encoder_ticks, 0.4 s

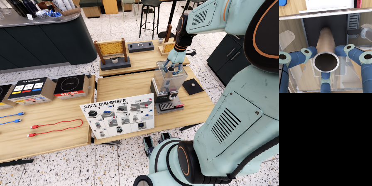R joints 11 7 105 2 59 -156, 420 -77 306, 1 0 -100, -82 58 -1, 37, tips 0 -25 146, 24 13 146, -23 14 146. Torso joints 247. Base. Camera 41 197 739, 50 -10 -86, -19 -98 0
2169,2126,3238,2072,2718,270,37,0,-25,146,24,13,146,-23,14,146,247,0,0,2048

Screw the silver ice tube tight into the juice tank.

2170,2125,3238,2074,2720,734,23,0,-3,136,-2,-2,130,3,-2,131,247,0,0,2048
